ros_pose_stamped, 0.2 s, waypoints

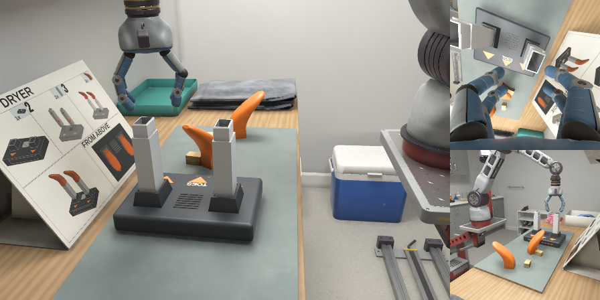R 842 105 251, 1 0 -100, 95 32 1, 66, tips 18 -41 146, 18 41 146, -18 41 146, -18 -40 146. Base. Camera 594 792 473, 15 -89 -42, -99 -15 -4
pose: {position: {x: 0.8421, y: 0.1053, z: 0.2513}, orientation: {x: 0.584, y: 0.812, z: 0.003, w: 0.001}}
gripper: {position: 0.0656}
thumb: {thumb_x: 0.0183, thumb_y: -0.0410, thumb_z: 0.1462}
index: {index_x: 0.0184, index_y: 0.0406, index_z: 0.1465}
middle: {middle_x: -0.0184, middle_y: 0.0410, middle_z: 0.1465}
ring: {ring_x: -0.0184, ring_y: -0.0404, ring_z: 0.1464}
base: {forward: 0.0000, left: 0.0000, turn_left: 0.000}

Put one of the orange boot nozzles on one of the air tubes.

pose: {position: {x: 0.8298, y: 0.0665, z: 0.2493}, orientation: {x: 0.395, y: 0.919, z: 0.000, w: 0.001}}
gripper: {position: 0.0730}
thumb: {thumb_x: 0.0183, thumb_y: -0.0435, thumb_z: 0.1462}
index: {index_x: 0.0184, index_y: 0.0445, index_z: 0.1464}
middle: {middle_x: -0.0184, middle_y: 0.0443, middle_z: 0.1465}
ring: {ring_x: -0.0184, ring_y: -0.0442, ring_z: 0.1464}
